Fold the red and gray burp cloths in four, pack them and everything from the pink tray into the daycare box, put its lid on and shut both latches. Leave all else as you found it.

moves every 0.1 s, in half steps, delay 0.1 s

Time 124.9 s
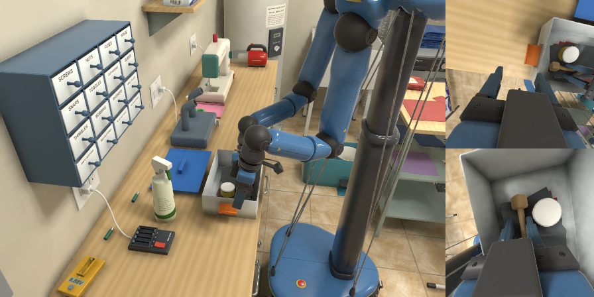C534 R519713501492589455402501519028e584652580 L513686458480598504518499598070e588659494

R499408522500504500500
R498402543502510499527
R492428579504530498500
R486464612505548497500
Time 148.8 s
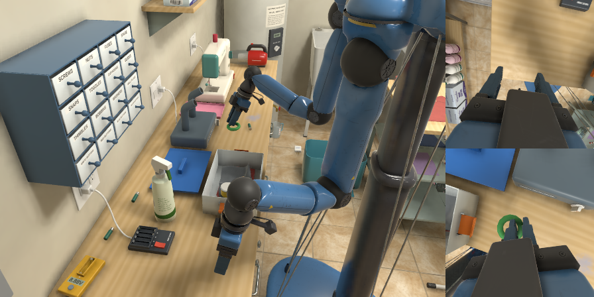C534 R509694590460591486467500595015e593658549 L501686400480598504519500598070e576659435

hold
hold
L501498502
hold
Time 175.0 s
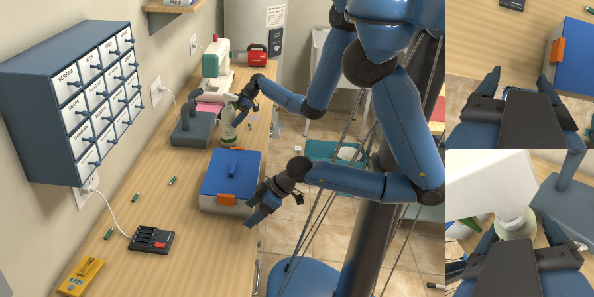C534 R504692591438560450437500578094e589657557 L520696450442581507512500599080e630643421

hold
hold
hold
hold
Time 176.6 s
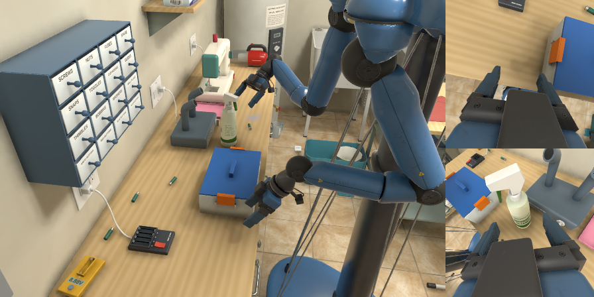C534 R522675605437560450438500578094e591656563 L520695450442581507512500599080e630643421

hold
hold
hold
hold
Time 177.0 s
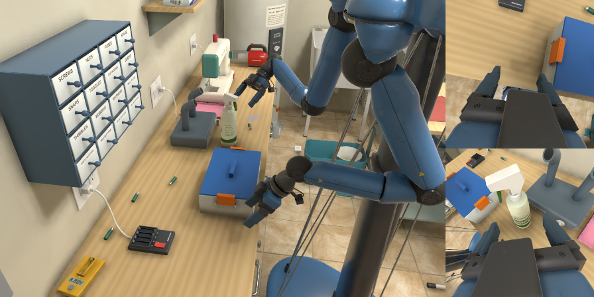C534 R522674605437560450438500578094e591656563 L520695450442581507512500599080e630643421

hold
hold
hold
hold
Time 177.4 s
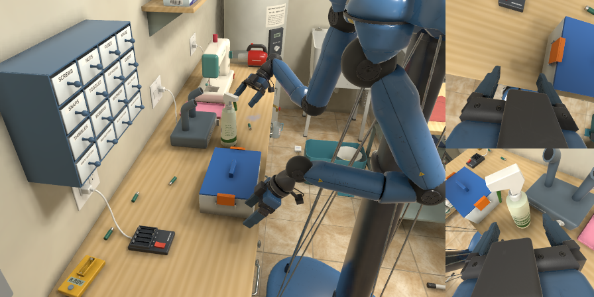C534 R522674605437560450438500578094e591656563 L520695450442581507512500599080e630643421

done
